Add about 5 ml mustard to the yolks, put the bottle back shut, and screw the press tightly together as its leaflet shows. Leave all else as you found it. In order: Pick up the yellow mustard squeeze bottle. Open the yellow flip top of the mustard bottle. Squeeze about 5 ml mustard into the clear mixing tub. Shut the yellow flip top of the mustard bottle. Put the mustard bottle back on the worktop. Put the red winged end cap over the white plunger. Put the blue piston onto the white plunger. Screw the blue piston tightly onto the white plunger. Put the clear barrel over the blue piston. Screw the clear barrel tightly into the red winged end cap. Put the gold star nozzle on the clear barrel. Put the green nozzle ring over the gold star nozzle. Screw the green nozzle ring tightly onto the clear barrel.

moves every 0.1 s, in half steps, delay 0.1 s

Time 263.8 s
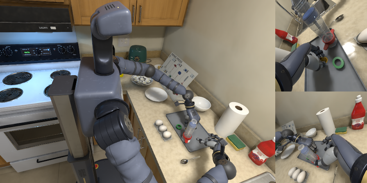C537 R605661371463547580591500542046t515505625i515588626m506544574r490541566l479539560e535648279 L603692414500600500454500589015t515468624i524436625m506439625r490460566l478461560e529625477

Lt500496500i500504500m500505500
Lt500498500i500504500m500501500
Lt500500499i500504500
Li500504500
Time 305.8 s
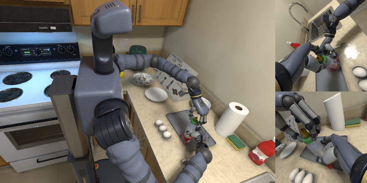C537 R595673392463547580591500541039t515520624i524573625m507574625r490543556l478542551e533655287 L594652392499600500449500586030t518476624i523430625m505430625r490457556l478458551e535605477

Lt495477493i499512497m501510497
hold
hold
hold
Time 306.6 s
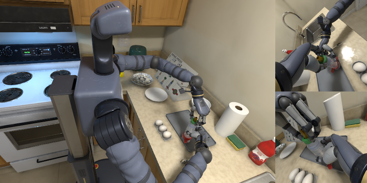C537 R595673392464547580591500541039t516519624i523573625m507574625r490543556l478542551e533656287 L594652393499600500467500595030t517476624i524430626m506430625r490457556l478458551e536606475

L500502500498536500500t493480494
Rt500527493m499490498 L498502500498530500500
L498500500500518500500
Lt491478493i499511497
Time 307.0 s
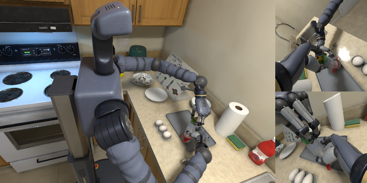C537 R595673392464547581591500541039t517519625i523572625m505573624r490543556l478542551e533656287 L595652393499600500487500599030t519475624i524430625m506430625r490457556l478458551e538608471

Rt498526493i500489498m500491499 L498500500500504500500
Lt490477493m501510497
hold
Rt497524493i499490498m501492499 Lt489477493
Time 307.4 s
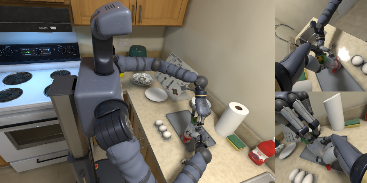C537 R595673392464547581591500540039t517519625i524572625m505573624r490543556l478542551e533656287 L595652393499600500487500599030t519475624i525430625m506430625r490457556l478458551e538608471

hold
L498502500t488478493
hold
Lt489479493m501510497
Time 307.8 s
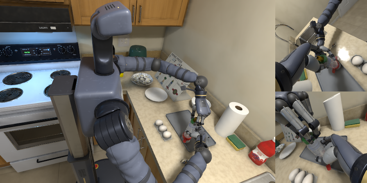C537 R595673392464547581591500540039t517519624i524572625m506573624r490543556l478542551e533656287 L594652393499600500487500599030t519475624i525430625m506430625r490457556l478458551e538608471

hold
hold
hold
Rt496523494i499491498m500493499 Lt489480494i498510498m501509497
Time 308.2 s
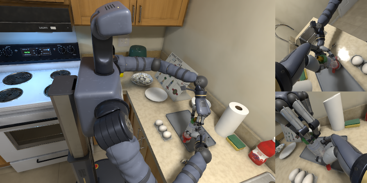C537 R595673392464547581591500540039t517519624i524572625m506573624r490543556l478542551e533656287 L594652393500600500487500599030t519475624i525430625m506430625r490457556l478458551e538608471

Rt496517496i499494499m500495499 Lt495486497i499508499m501507498
Rt499506499i500498500m500498500 Lt497495499i500503500m500502500
Rt500499500i500501500m500501500 Lt500501500i501500500m500499500
Rt501498500i500502500m500502500 Lt499502500i500498500m500498500
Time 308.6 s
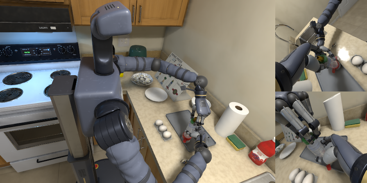C537 R595673392464547580591500541042t516517625i524573625m506574624r490543556l478542551e533656287 L594652393500600500488500599032t520477625i525429626m506429626r490457556l478458551e538608471

Rt500497500i500503500m500503500 Lt499503500i500497500m500496500
Rt500496500i500504500m500504500 Lt499504500i500496500m500496500
Rt499492499i500508500m500509500r500499502l501498503 Lt497508500i499494500m500493500r500500503l501502502
Rt499494500m500507501r500498506l501497504 Lt497506500m501496500r500501504l500502505
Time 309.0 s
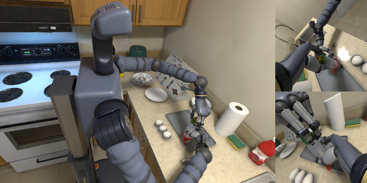C537 R595673392463547580591500542050t516513625i524578625m506579624r490543557l478542551e533656287 L594652393499600500488500599041t519481625i525425626m506424626r490457556l478459551e538609471

Rt499497500r500499504l500498504 Lt497504500r500502507l500501504
Ri500502500r500499503l501498504 Lr500501504l500501503
R500500498t499498500i500504500m500503500r500500502 L500496500t499503500i500497500m500497500r500499504l500500502
R503494492t500496500i500506501m500505500l501499503 L500482500r500500502
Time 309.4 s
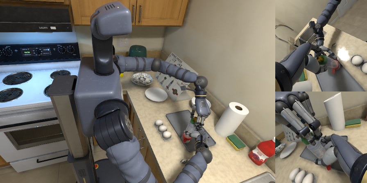C537 R595673392463547580591500542059t515509625i524583625m506584625r490541562l479539556e533656287 L594652393499600500489500599048t516485625i524421626m507421626r490459563l478461556e538608471

R507486483r500500502 L500466500t499502500r500500502l500500502
R510478475i500503500r500500502 L500456500
R517470468498498498500t500499500r500500502l500500501 L500454502500498500500r500501502l501500502
R533456464491492493500r500500502 L500460516499490504500
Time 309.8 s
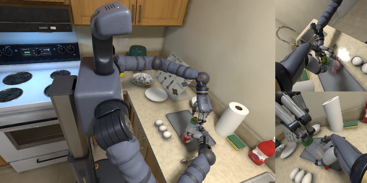C537 R597669387463548580591500542068t515506625i524588625m506588625r490541564l479538558e534653284 L594644393500600500488500599053t515487625i524419626m506419626r490459565l478461558e538605471

R548444462482486485500l500501501 L501470538497480508500
R563436467473478474500 L502476571492464513500l500501501e465486560
R571434472468474467500 L502478601487448518500e448488579
R572430476469472463500 L500480615485440520500
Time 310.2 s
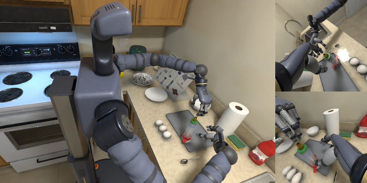C537 R611656378463567564583493556068t515505624i524588625m506588625r490541565l478539559e547642286 L595638407491599493462503592053t515487625i524419626m506419626r490460566l478461560e531602483

R570432478471474463500 L497484617483440518500
R555446480476480468500 L496492613482442516500
R539462483485488478500 L496502611480442513500e419506569
R520480489492494489500 L496516611478442509500e412510564
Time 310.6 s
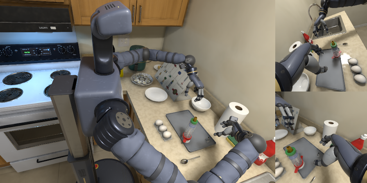C537 R623645373471585545571487570068t515505624i524588625m506588625r490541565l478539559e557631292 L594636431487595473425508565053t515487625i524419626m506419626r490460566l478461560e515603500

R507494497497498495500 L496528611479444507500e409516556
L494534610477444505500e413516546
L495534606477446503500e418514537
R498500500 L496528586482456501500e436508525
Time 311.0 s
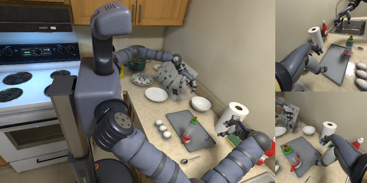C537 R624644373473586544570486570068t515505624i524588625m506588625r490541565l478539559e558630292 L593642455499589454404513526053t515487625i524419626m506419626r490460566l478461560e496606510

L496518558488470500500
L498510528494484499500
L501504508
hold
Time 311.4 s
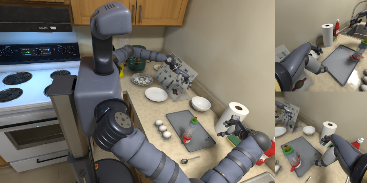C537 R624644373473586544570486570068t515505624i524588625m506588625r490541565l478539559e558630292 L593645463507586449402514511053t515487625i524419626m506419626r490460566l478461560e489607512

hold
hold
hold
L500498498
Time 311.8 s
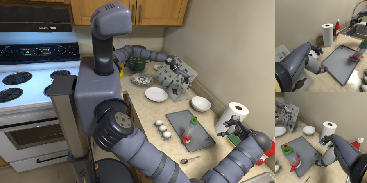C537 R624644373473586544570486570068t515505624i524588625m506588625r490541565l478539559e558630292 L593645463506586449402514511053t515487625i524419626m506419626r490460566l478461560e489607512

hold
hold
hold
hold
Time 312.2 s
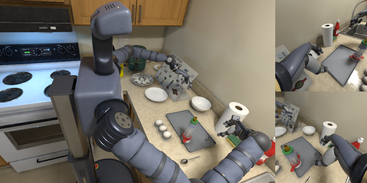C537 R624644373473586544570486570068t515505624i524588625m506588625r490541565l478539559e558630292 L593645463506586449402514511053t515487625i524419626m506419626r490460566l478461560e490607512

hold
hold
hold
hold
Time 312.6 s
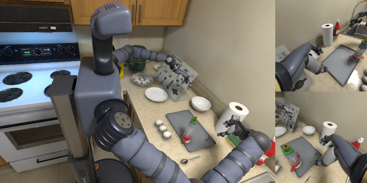C537 R624644373473586544570486570068t515505624i524588625m506588625r490541565l478539559e558630292 L593645463506586449402514511053t515487625i524419626m506419626r490460566l478461560e490607512

hold
hold
hold
hold
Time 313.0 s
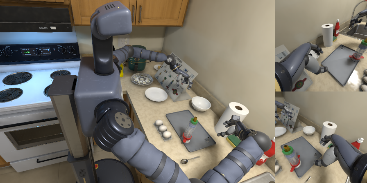C537 R624644373473586544570486570068t515505624i524588625m506588625r490541565l478539559e558630292 L593645463506586449402514511053t515487625i524419626m506419626r490460566l478461560e490607512

hold
hold
hold
hold
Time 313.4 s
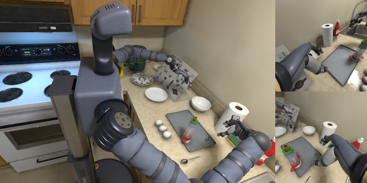C537 R624644373473586544570486570068t515505624i524588625m506588625r490541565l478539559e558630292 L593645463506586449402514511053t515487625i524419626m506419626r490460566l478461560e490607512

hold
hold
hold
hold
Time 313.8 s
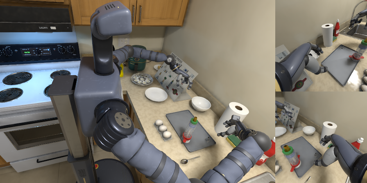C537 R624644373473586544570486570068t515505624i524588625m506588625r490541565l478539559e558630292 L593645463506586449402514511053t515487625i524419626m506419626r490460566l478461560e490607512

done
